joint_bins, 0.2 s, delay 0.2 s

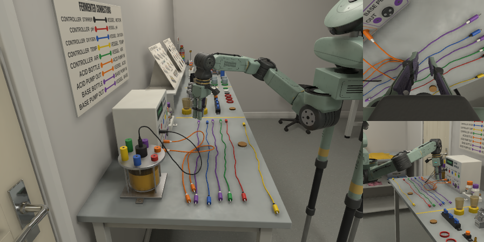R joints 66 111 -75 100 108 -97 71, 711 -101 129, 10 -5 -99, -53 -85 -1, 24. Torso joints 589. Base. Camera 692 969 528, 9 -92 -37, -100 -8 -4

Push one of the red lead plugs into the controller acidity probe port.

155 128 128 137 129 127 163 51 129 128 128 128
